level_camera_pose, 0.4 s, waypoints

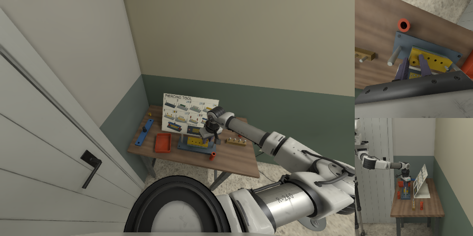R 174 623 368, 0 100 0, -94 0 -34, 27. Base. Head 0 49. Camera 712, 0 75 66, 100 0 0
R544656342500600500406500466027 B500500500 E500500

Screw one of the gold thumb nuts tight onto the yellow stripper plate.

R543656342500600500405500467013
